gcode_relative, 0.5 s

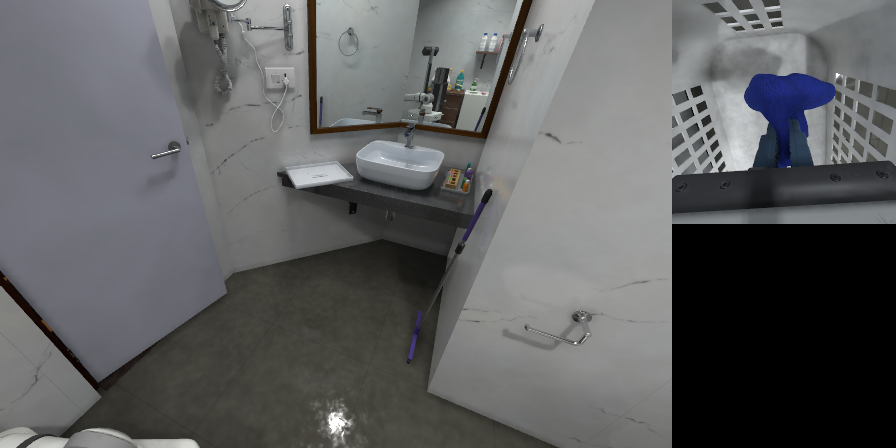R 116 571 218, 0 3 -100, -42 -91 -3, 10. Base. Camera -95 -389 1434, 83 -3 -56, -2 -100 3

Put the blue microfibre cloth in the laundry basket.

G91 G1 X-0.1 Y1.3 Z-96.3 A4.9 B-0.6 C0.1 S6.6
